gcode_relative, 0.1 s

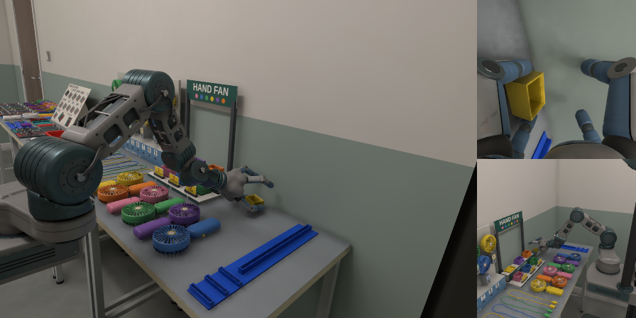R 703 -140 61, 91 -18 -37, 12 -74 66, 98, tips 0 -59 157, 59 0 157, 0 58 157, -59 0 157. Base. Camera -7 -760 464, 67 68 -30, 73 -68 7

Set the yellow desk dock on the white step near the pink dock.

G91 G1 X0.0 Y0.0 Z0.0 A0.0 B0.0 C0.0 S89.6
M100 (thumb) 0.0 5.8 0.0
M100 (index) -5.9 0.0 0.0
M100 (middle) 0.0 -5.4 0.5
M100 (ring) 5.7 0.0 0.0
